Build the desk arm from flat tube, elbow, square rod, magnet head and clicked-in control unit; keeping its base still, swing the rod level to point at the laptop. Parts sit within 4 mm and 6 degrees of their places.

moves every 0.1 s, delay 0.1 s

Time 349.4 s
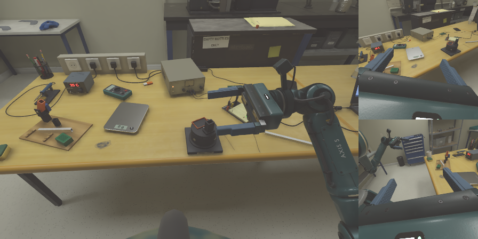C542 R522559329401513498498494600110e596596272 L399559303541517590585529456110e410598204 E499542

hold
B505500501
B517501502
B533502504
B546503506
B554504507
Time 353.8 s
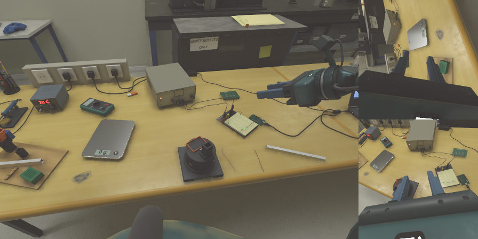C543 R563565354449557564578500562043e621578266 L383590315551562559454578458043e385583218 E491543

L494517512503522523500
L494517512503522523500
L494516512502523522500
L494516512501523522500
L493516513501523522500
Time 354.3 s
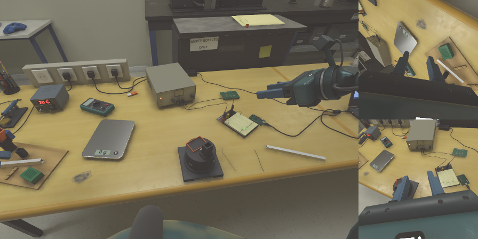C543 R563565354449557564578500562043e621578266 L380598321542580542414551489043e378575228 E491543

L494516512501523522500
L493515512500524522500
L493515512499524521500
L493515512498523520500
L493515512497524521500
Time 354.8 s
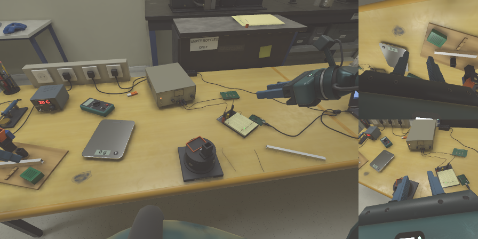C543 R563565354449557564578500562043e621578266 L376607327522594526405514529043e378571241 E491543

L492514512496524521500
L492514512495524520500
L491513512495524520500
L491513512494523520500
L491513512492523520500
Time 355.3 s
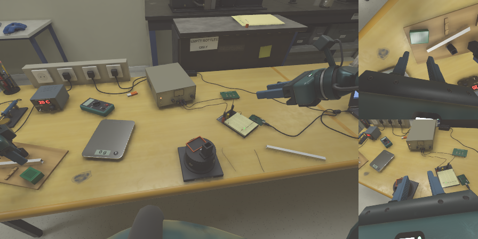C543 R563565354449557564578500562043e621578266 L371614333493599512427487567043e381571253 E491543

L492513513490523520500
L491513513489522520500
L491512513488521520500
L491512513487521520500
L491512512486520520500
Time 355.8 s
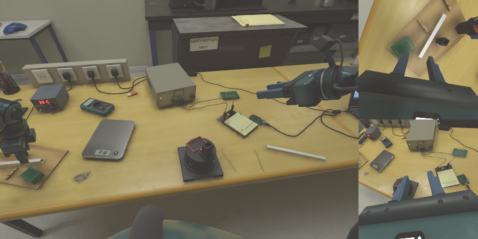C543 R563565354449557564578500562043e621578266 L366621340460592500466486593043e387570266 E491543

L490514511485518519500
L489515510486515516500
L489518507491509510500
L489520502496504505500
L493514499
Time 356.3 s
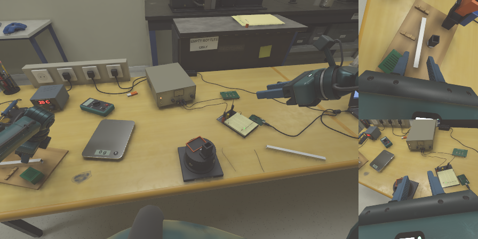C543 R563565354449557564578500562043e621578266 L360630344439579493489501599043e395572275 E491543

L497506499
hold
hold
L496505500
L492510500501499500500
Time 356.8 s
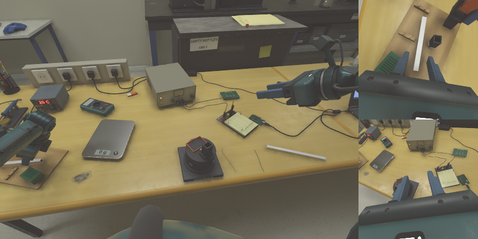C543 R563565354449557564578500562043e621579266 L359632344439579493489500599043e396573275 E491543

L490512500
L490512500500499500500
L491511499500499500500
L492510500500499500500
L495507500
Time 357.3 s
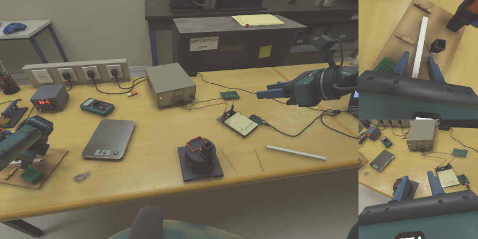C543 R563565354449557564578500562043e621578266 L354638344439579492487500599043e399574277 E491543

hold
hold
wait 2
L500501500500500500460
L500501500500500500460
L499501500500500500460
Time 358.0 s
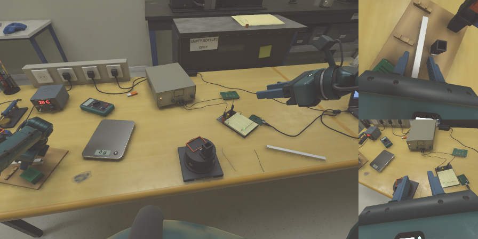C543 R563565354449557564578500562043e621579266 L353639344439579492487499599038e399574278 E491543

L499501499499499500467
hold
L500501499
hold
hold
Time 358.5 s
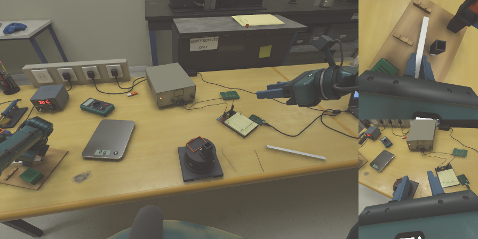C543 R563565354449557564578500562043e621579266 L353639344439579492486500599012e400574278 E491543

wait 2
L500486499
L502472500501501500500
L512464501505501500500
L526467500509501501500
L541473500514501501500
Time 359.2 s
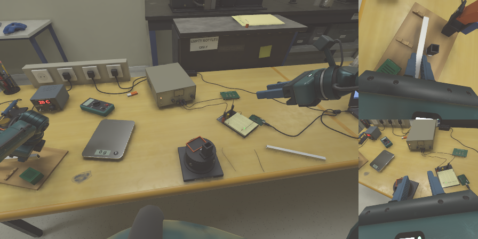C543 R563565354449557564578500562043e621579266 L357627344439579496488495599012e392572271 E491543

L551479501517501500500
L556482501519501499500
L558482502520502497500
L558482501520502495500
L558482501520502493500
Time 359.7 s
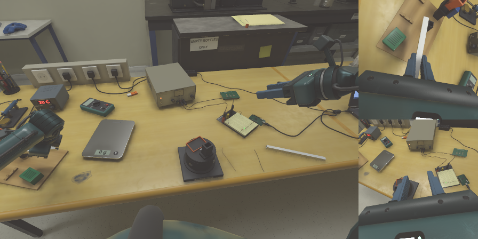C543 R563565354449557564578500562043e621578266 L385616345440576524491463593012e388575262 E491543

L559482502519503491500e503507497
L560482502518503489500
L559482501516503487500
L559483501515503485500
L560482501515504484500
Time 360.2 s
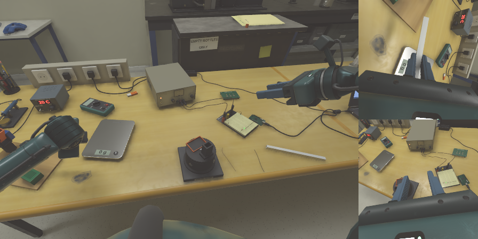C543 R563565354449557564578500562043e621578266 L416607345456574552485437576012e392581262 E491543

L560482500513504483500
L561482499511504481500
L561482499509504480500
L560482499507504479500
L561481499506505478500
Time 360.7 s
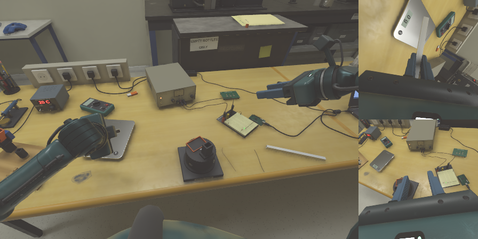C543 R563565354449557564578500562043e621578266 L449598345485570570468430564012e403589266 E491543

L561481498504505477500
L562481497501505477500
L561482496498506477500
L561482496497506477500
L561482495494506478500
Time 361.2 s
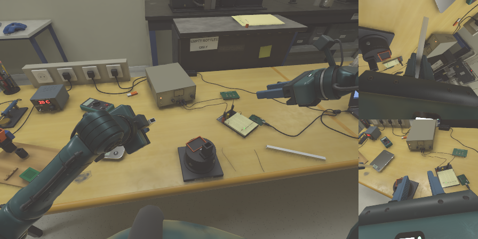C543 R563565354449557564578500562043e621578266 L482588344521567571447447566012e421595272 E491543

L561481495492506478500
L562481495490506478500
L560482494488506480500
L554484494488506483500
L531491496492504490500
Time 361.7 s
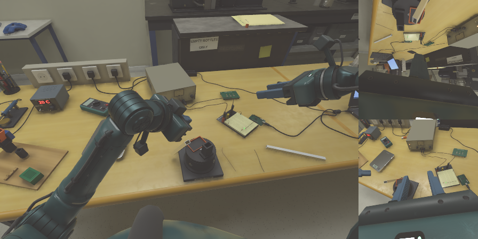C543 R563565354449557564578500562043e621578266 L514579341554564555440482578000e443595279 E491543

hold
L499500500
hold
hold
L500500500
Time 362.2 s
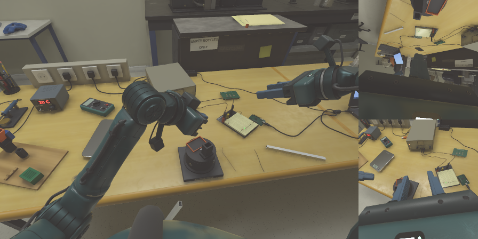C543 R563565354449557564578500562043e621578266 L519577341559563551441490580000e444595279 E491543

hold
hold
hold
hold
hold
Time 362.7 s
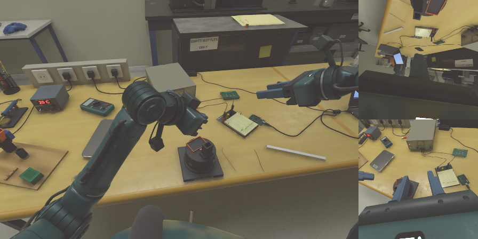C543 R563565354449557564578500562043e621578266 L519577341559563551441489580000e444594279 E491543

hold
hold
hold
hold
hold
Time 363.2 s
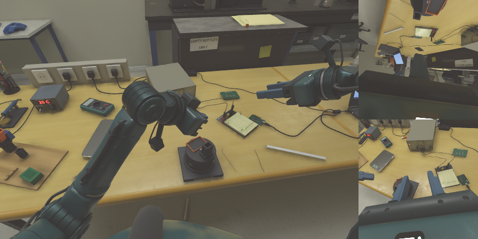C543 R563565354449557564578500562043e621578266 L519577341559563551441489580000e444594279 E491543

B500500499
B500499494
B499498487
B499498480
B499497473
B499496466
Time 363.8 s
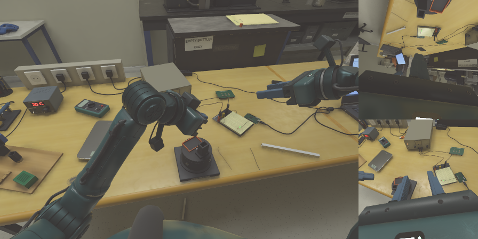C543 R563565354449557564578500562043e621578265 L519577341559563551441489580000e445594280 E491543

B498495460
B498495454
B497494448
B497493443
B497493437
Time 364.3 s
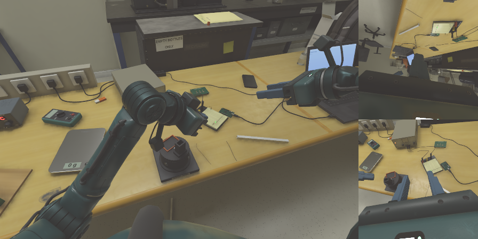C543 R563565354449557564578500562043e621578266 L519577341559563551441489580000e445594279 E491543

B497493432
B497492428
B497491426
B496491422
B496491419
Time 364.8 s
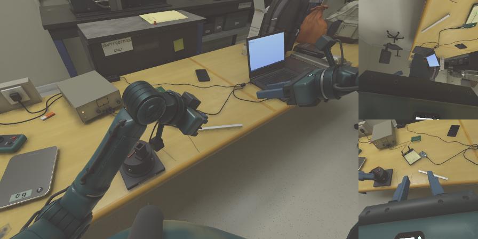C543 R563565354449557564578500562043e622579262 L519577341559563551441489580000e447594281 E491543

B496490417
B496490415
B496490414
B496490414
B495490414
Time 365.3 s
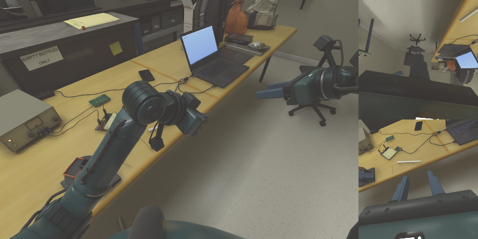C543 R563565354449557564578500563043e623579262 L519577341559563551441489580000e447594281 E491543

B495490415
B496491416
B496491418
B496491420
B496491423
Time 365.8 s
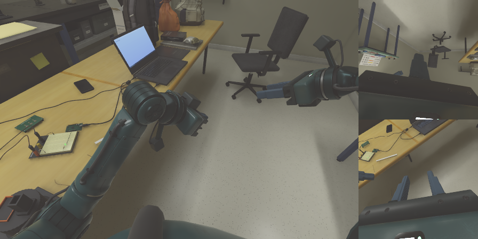C543 R563565354449557564578500563043e622579262 L519577341559563551441489580000e447594281 E491543

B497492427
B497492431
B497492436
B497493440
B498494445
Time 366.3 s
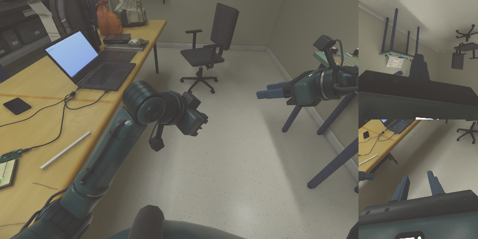C543 R563565354449557564578500562043e622579263 L519577341559563551441489580000e446594280 E491543

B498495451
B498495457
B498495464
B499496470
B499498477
